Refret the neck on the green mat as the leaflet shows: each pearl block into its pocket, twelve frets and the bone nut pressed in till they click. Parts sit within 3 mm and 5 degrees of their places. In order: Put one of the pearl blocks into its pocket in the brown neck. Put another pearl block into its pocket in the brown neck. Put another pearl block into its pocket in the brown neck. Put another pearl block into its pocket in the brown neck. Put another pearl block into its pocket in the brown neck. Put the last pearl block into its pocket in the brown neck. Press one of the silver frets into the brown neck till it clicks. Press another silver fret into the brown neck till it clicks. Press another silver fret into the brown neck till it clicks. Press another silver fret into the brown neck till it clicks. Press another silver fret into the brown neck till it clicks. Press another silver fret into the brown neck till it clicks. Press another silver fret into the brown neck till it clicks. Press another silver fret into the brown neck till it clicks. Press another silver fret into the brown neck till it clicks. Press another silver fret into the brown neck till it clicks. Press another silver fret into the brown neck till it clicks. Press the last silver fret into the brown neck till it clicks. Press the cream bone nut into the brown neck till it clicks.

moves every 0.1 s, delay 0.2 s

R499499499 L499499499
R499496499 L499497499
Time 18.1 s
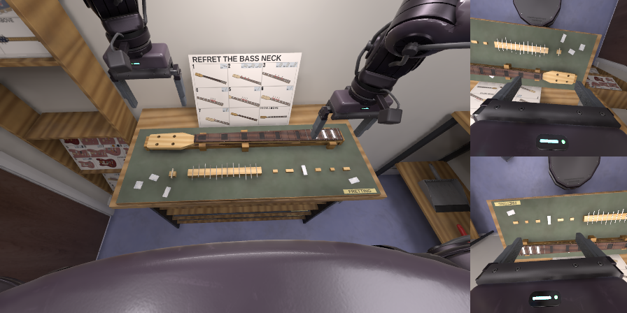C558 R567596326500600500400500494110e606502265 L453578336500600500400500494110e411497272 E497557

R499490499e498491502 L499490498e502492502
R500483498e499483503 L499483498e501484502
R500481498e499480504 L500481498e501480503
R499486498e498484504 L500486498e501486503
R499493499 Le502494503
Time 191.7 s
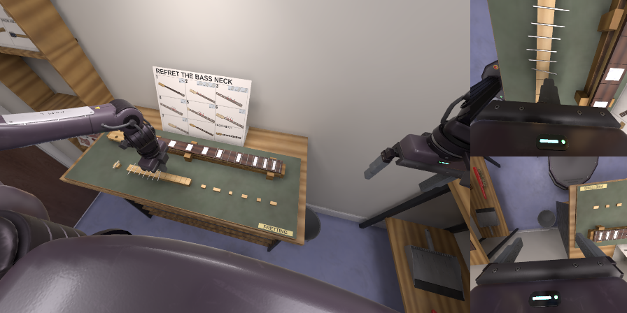C555 R594598298500600500404500527110e612503228 L429656341501600507525493596000e383553289 E516554

L492501495516500496540
L491501496515500496537
L492503496513500496500
L494504496510500497500
L497502498506500499500
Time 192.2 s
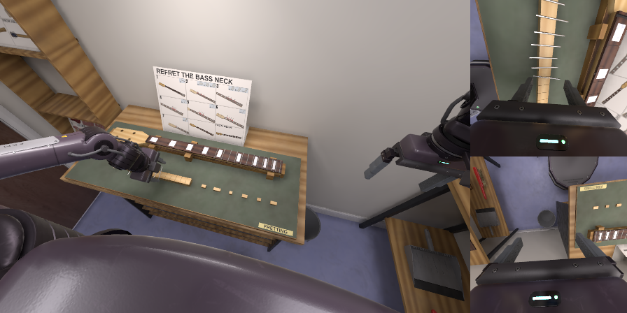C555 R595598298500600500404500527110e612503229 L425657340509594534524465591070e375554270 E516554

hold
hold
hold
hold
hold
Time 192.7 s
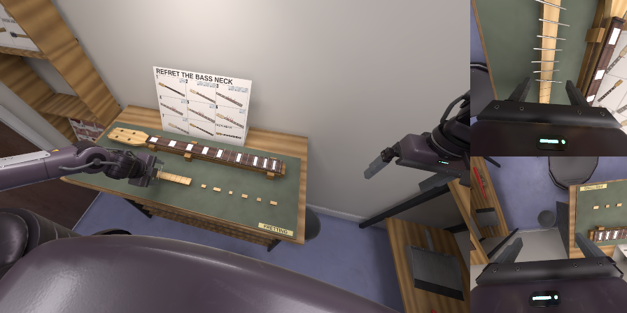C555 R595598298500600500404500527110e612503229 L423658339510591541523458588072e373554264 E516554

hold
hold
L500499499
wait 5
L501503500501500500496
L501506502
L501507502
L501506502
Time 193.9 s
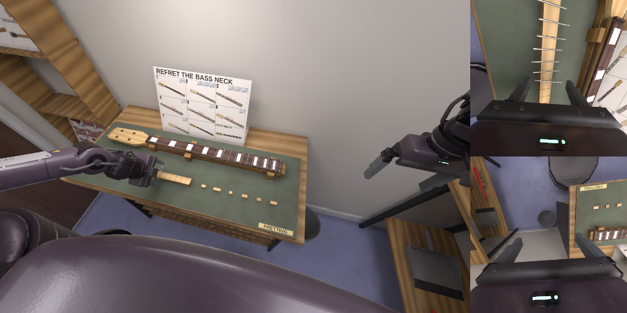C555 R595598298500600500404500527110e612503229 L423660340510590541523457588072e373554265 E516554

L501504500
hold
hold
L500498499500501499460
L500499499500501499460
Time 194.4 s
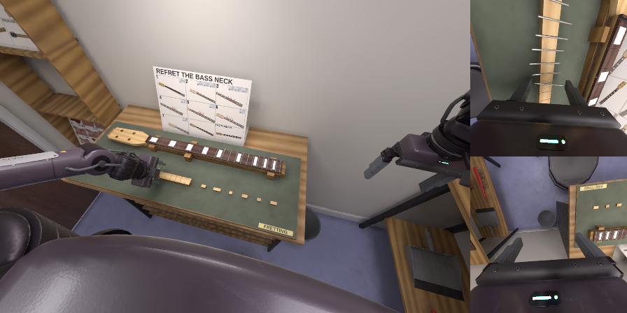C555 R595598298500600500404500527110e612503229 L424662341510591541523458588068e374554267 E516554

L500499499500500500490
L500499499500500501490
L500499499500500501490
hold
hold
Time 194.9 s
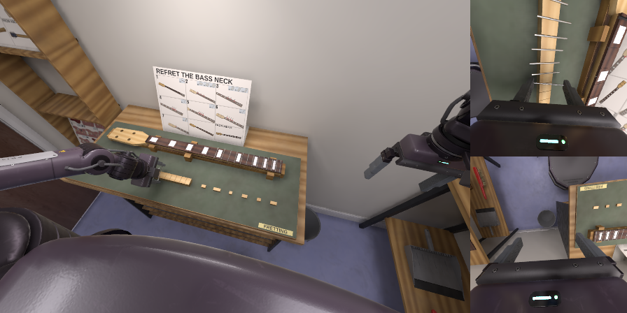C555 R595598298500600500404500527110e612503229 L424662341511591541524458587059e374554267 E516554

hold
hold
hold
L500498500
L501496501
L501494503
L502493504
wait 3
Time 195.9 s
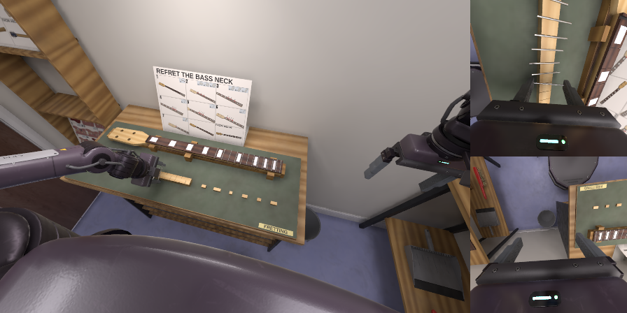C555 R595598298500600500404500527110e612503228 L424661341511591540524459588059e374554268 E516554

hold
hold
hold
hold
hold
hold
L502492504
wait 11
L502492504
hold
hold
hold
hold
hold
hold
hold
hold
hold
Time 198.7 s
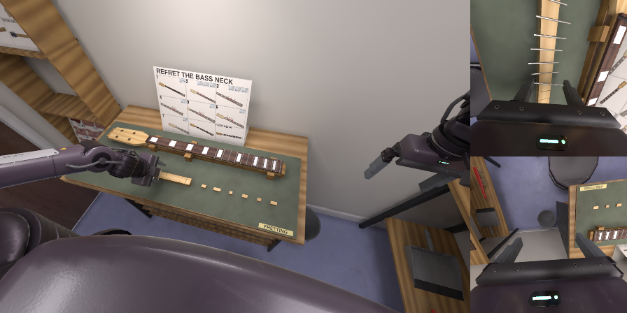C555 R595598298500600500404500527110e612503228 L424661341511591540524459588059e374554268 E516554

hold
hold
L500499499
hold
hold
hold
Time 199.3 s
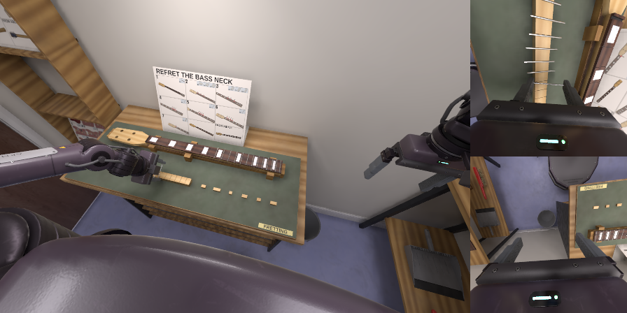C555 R595598298500600500404500527110e612503229 L424659342511591541524458587059e374554267 E516554

hold
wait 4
L501495499497500500500
L501491499492500502500
L500489499488500503500
L501489500486500504500
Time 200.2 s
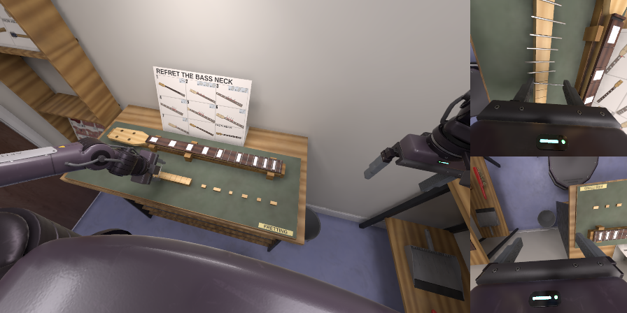C555 R595598298500600500404500527110e612503229 L424658342510592538524461589059e374554269 E516554

L503490500490500503500
L506491501
L512492504498500501500
L519493507497500501500
L528496511496500501500
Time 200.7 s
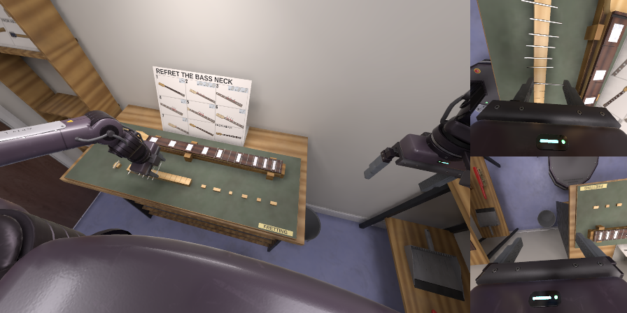C555 R595598298500600500404500527110e612503228 L426653343506597522525477594059e377553278 E516554

L535499516495500501500e525496545
L541500519494500502500e533494551
L545499520494500502500e542496550
L546499519494500502500
L545498519494500502500
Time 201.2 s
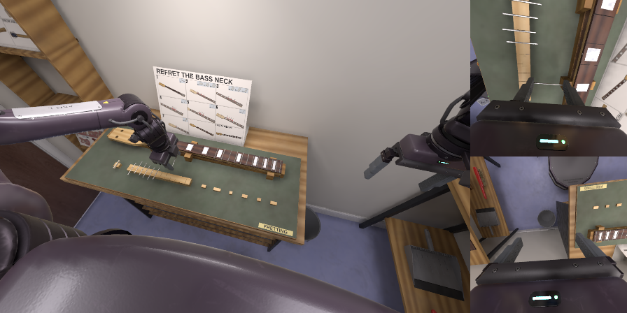C555 R595598298500600500404500527110e612503229 L441652351504599514526485596059e388552296 E516554

L542498517495500501500
L537499515496500501500
L529500512496500501500
L521501508497500501500
L512502505
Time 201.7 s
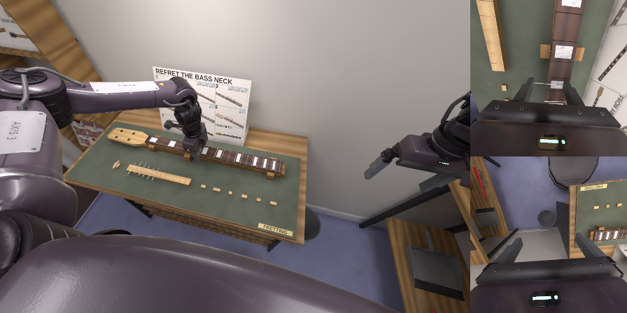C555 R594598298500600500404500527110e612503228 L465652361501600503526496597059e412552315 E516554

L505502502
L501501500
hold
hold
hold
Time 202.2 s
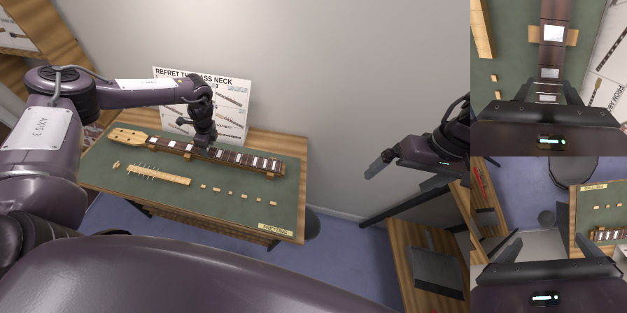C555 R594598298500600500404500527110e612503228 L471654364500600501526499597059e420554319 E516554

hold
hold
L499499499499500500500
hold
hold
hold
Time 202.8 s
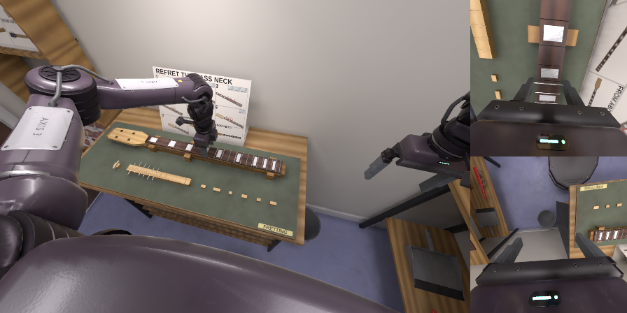C555 R594598298500600500404500527110e612503228 L471653364500600500526500597059e420554319 E516554

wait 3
L498504500
L498508500
L499507499
L499504499
L500502498
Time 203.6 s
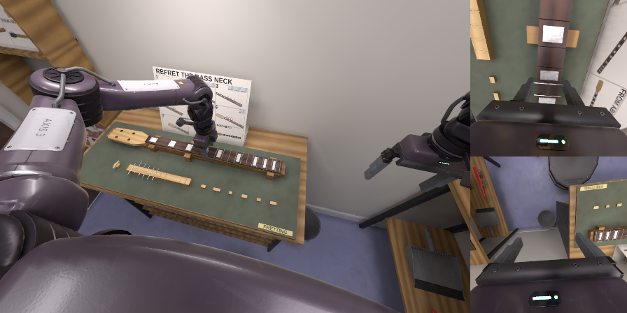C555 R594598298500600500404500527110e612503228 L471656364500600500526500597059e421555319 E516554

L501501498
L500501498
L499502499
L499503499
L499504499
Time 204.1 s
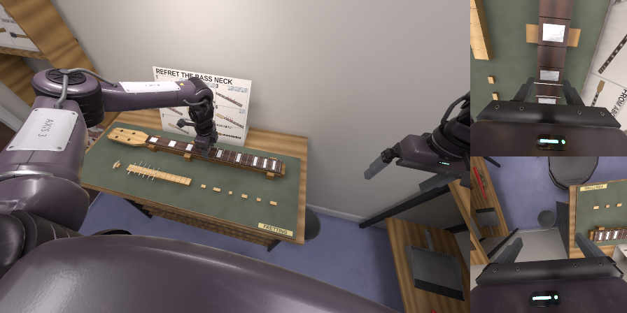C555 R594598298500600500404500527110e612503228 L471657364500600500526500597059e421555319 E516554

L499506499
L499507499
hold
hold
hold
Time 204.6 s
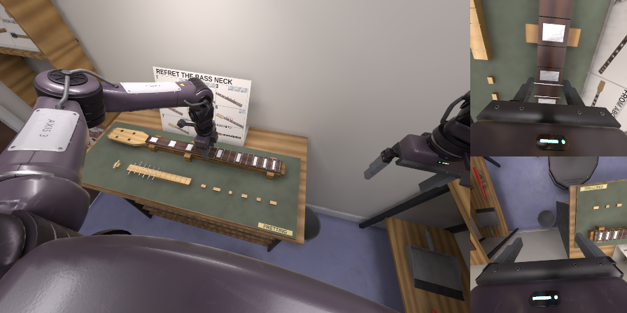C555 R594598298500600500404500527110e612503229 L471657365500600500526500597060e422556320 E516554

L499502499
L499500499500500500510
L499500499500500500509
hold
L499500498
hold
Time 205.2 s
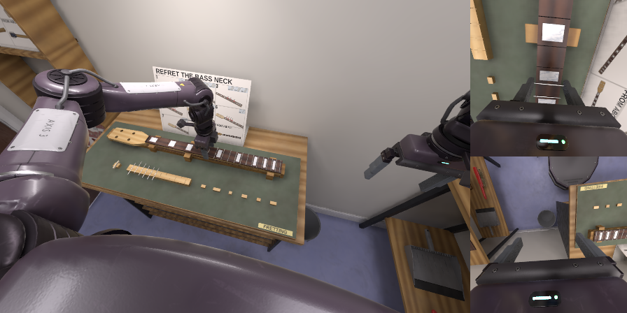C555 R594598298500600500404500527110e612503228 L471657364500600500526500597059e422556319 E516554

hold
L500498499
L499493499
L499489499
L499492499
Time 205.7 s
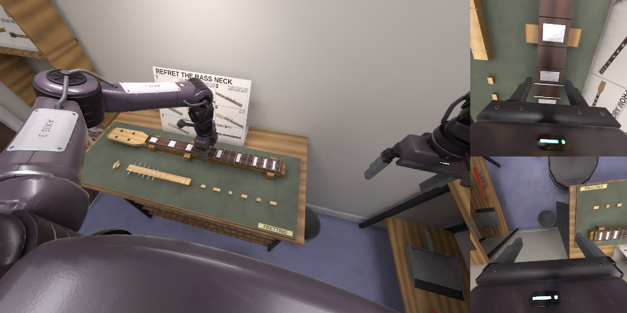C555 R594598298500600500404500527110e612503228 L471657364500600500526500597068e421556319 E516554

L500497499
L500499499
L500499499500500500460
L500499499500500500460
L499499499500500500460
hold
